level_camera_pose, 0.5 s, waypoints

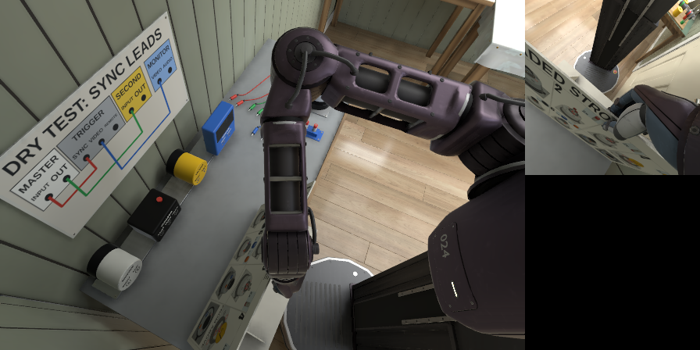R 47 592 120, -48 85 24, 76 53 -37, 0, tips 13 32 103, 19 41 103, 5 41 103, -8 36 47, -18 35 43. Base. Camera 1644, 4 87 49, 100 -5 0
R512648280452585524576553463000t500500500i500500500m500500500r500500500l500500500 B500500500

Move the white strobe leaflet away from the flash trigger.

R509653281456587522578549461001t507540471i495483490m498482487l501499501
